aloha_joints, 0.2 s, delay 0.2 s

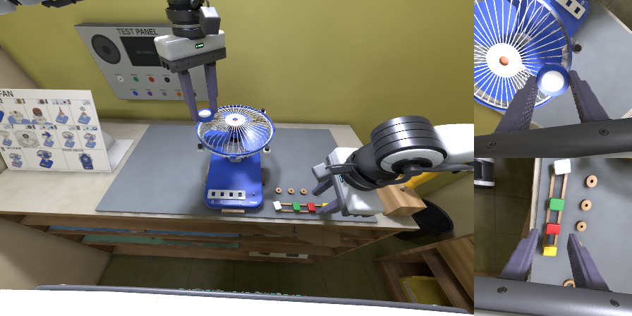R joints 108 58 -112 137 -97 77 -11, 349 -215 85, 16 -1 -99, 99 -1 16, 45. L joints 118 20 -104 75 -64 94 -83, 511 105 252, 0 0 -100, -71 71 0, 49. Torso joints 354. Camera 148 3 490, 65 3 -76, 4 -100 0
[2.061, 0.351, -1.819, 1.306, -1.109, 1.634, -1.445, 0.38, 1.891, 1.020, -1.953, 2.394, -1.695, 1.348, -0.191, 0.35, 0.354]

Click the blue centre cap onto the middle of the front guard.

[2.014, 0.097, -1.801, 0.996, -1.105, 1.661, -1.487, 0.30, 1.891, 1.020, -1.953, 2.394, -1.694, 1.348, -0.191, 0.35, 0.354]
